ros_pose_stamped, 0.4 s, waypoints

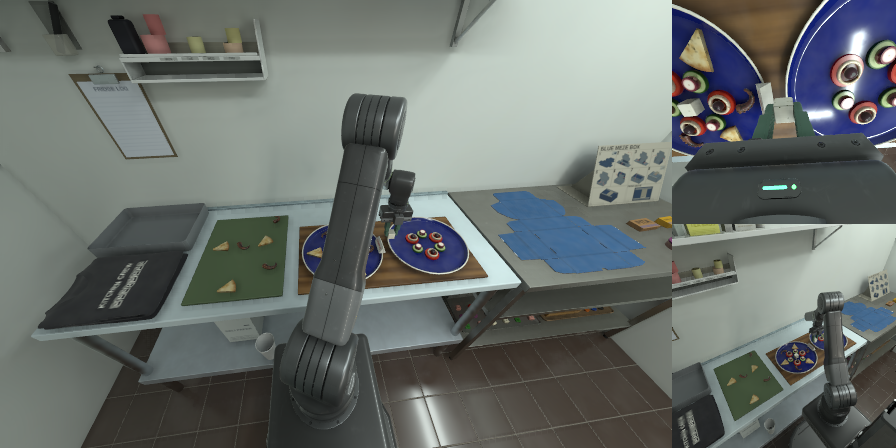R 517 -302 104, 0 1 -100, -3 -100 -1, 26. Base. Head -7 42. Camera -85 -12 718, 74 -9 -67, -12 -99 0
pose: {position: {x: 0.5166, y: -0.3016, z: 0.1041}, orientation: {x: -1.000, y: 0.016, z: 0.002, w: 0.006}}
gripper: {position: 0.0264}
base: {forward: 0.0000, left: 0.0000, turn_left: 0.000}
head: {pan: -0.120, tilt: 0.733}

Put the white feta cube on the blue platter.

pose: {position: {x: 0.5139, y: -0.4366, z: 0.0922}, orientation: {x: -1.000, y: 0.023, z: -0.001, w: 0.000}}
gripper: {position: 0.0252}
base: {forward: 0.0000, left: 0.0001, turn_left: 0.000}
head: {pan: -0.118, tilt: 0.733}
